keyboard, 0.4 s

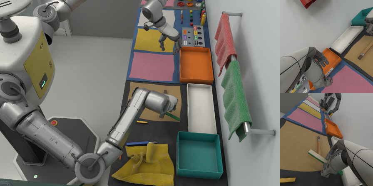R 114 984 702, 0 100 -1, 56 0 83, 1, tips 18 39 122, 19 65 123, 7 48 70, -11 46 61. L 147 883 1029, 0 100 0, -94 0 35, 44, tips 14 -20 134, 25 -81 135, 6 -81 135, -11 -82 131. Base. Camera 1036, 0 77 64, 100 0 0

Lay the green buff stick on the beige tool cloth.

R> a2 f2 w23 e15 x1
